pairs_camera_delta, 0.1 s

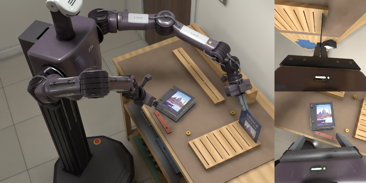R 71 48 1760, 49 27 83, 72 42 -56, 110. L 487 73 1693, 34 94 8, 91 -35 24, 2. Base. Camera 1498, -6 -67 -74

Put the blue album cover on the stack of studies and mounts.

R: position x=+0 y=+0 z=+0 | L: position x=-1 y=-15 z=-17 rotation rx=+0.0 ry=+0.1 rz=-0.1 grip=-2 | base forward=+0 left=+0 turn_left=+0.0
